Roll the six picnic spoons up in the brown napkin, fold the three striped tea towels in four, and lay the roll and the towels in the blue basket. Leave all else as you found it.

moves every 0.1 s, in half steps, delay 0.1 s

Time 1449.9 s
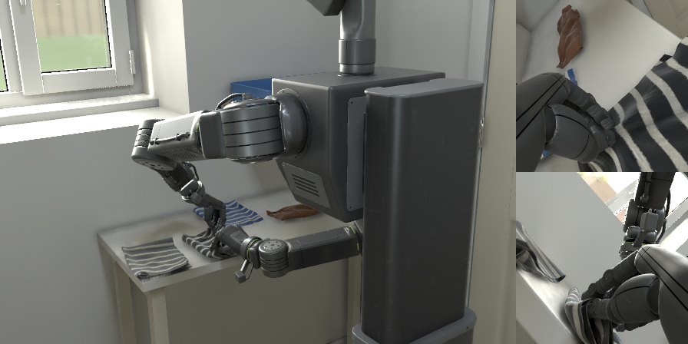C517 R472646576452560564448422535000t515535606i524543606m504541607r489538602l477540592e579622552 L468646607500600500421500439000t513463602i517451605m503453604r489456602l476455591e449566531

L482500495500480500500
L483504497500484500500
L487508498500488500500
L489512500500490500500
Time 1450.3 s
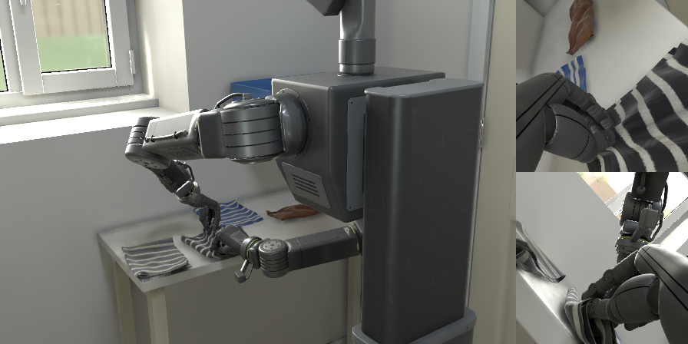C517 R472646576452560564448422535000t515535606i524543606m504541607r489538602l477540592e579622552 L465646607500600500428500431000t513463602i517451605m503453604r489456602l476455591e446564529

L492512500
L496508498501496501500
hold
hold
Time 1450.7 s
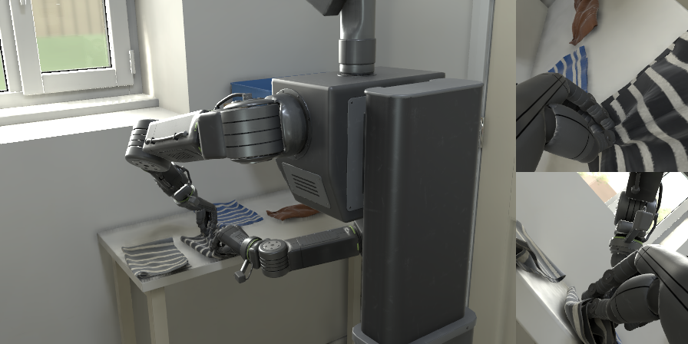C517 R472646576452560564448422535000t515535606i524543606m504541607r489538602l477540592e579622552 L463648607500600500431500428000t513463602i517451605m503453604r489456602l476455591e447566528

hold
R501500499 Lt502488494i500510496
R501502499 L503502500t502489496i500510497
R501504499 Lt501494498i499507498m500501500r500498500l500499500
R501504499 L504502499499498499500t500503501i499501499m500498501r500494500l500495501
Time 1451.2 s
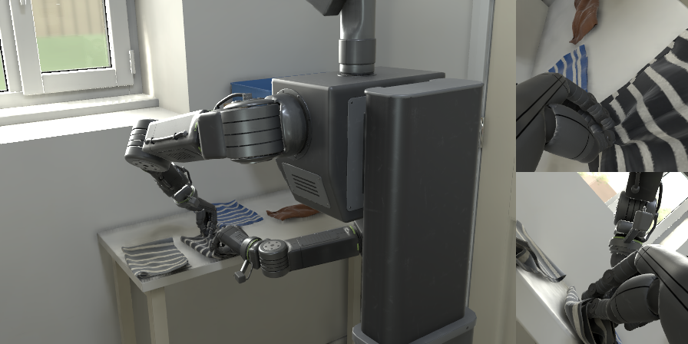C517 R472646576452560564448422535000t515536606i524543606m504541607r489538602l477540592e579622552 L463648607500600500431500427000t513462602i518452605m503453604r489456602l476455591e447566528

L501502499t500510502i499497500m500496501r501493500l500493500
R501502499 Li500498500m500497501r500494500
R500500500t500518493i493490496m500495497r500503500l500502500 Lt500511502i500494501m500495501r500494500l500494500
Rt498509497i493495498m499498498l499504500 L503500497t500505500i500497500m500497500r500497500l500497500
